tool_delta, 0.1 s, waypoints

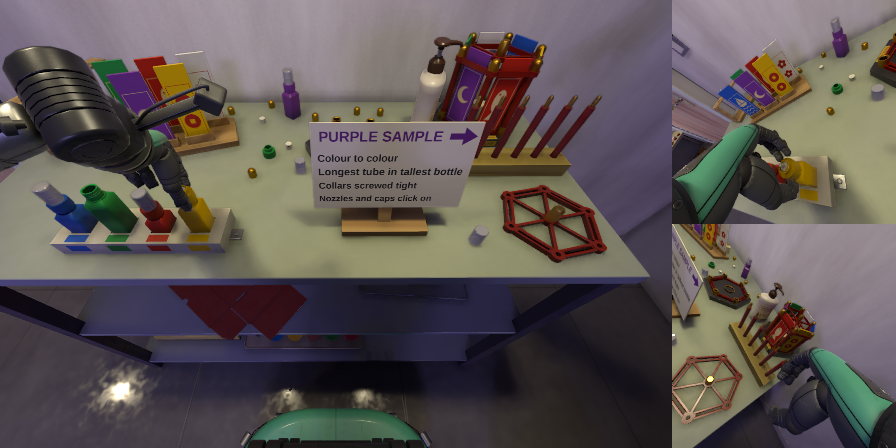R 526 168 368, 0 100 -1, -49 0 87, 38, tips 15 20 124, 23 73 125, 6 73 125, -10 40 66, -21 39 60. L -240 304 297, 0 100 1, 50 1 -87, 36, tips 15 -22 124, 24 -72 125, 6 -72 125, -10 -40 66, -22 -39 60. Base. Head 0 40. Camera 1218, 0 79 61, 100 0 0

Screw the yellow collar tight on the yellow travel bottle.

R500500500500499500501t500501500i500500500m500500500r500500500l500500499 L500500500500499500499t500500500i500501500m500501500r500500500l500500500 B500500500 E498498
